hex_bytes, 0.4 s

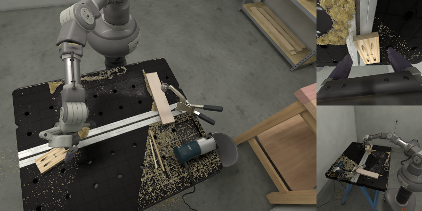R -268 769 192, -36 88 -30, 64 0 -77, 94. Camera 823, 14 87 47, 99 -16 0

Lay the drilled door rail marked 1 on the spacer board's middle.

8407FC9268077F08006CF
